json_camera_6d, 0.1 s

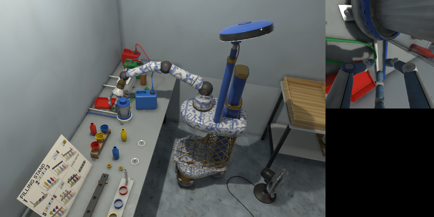R -387 -24 1990, -38 90 23, -62 -5 -79, 27, tips 0 -22 146, 18 11 146, -18 11 146. Base. Camera 1415, 3 -73 -68
{"arm": {"position": [-0.387, -0.024, 1.990], "rotation": [0.693, 0.439, -0.572, -0.615, -0.053, -0.787], "gripper": 0.027, "thumb": [0.000, -0.022, 0.146], "index": [0.018, 0.011, 0.146], "middle": [-0.018, 0.011, 0.146]}, "base": [0.000, 0.000, 0.000]}

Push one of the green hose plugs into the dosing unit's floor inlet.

{"arm": {"position": [-0.382, -0.041, 1.981], "rotation": [0.694, 0.438, -0.572, -0.615, -0.053, -0.787], "gripper": 0.036, "thumb": [0.000, -0.026, 0.146], "index": [0.023, 0.013, 0.147], "middle": [-0.023, 0.013, 0.146]}, "base": [0.000, 0.000, 0.000]}
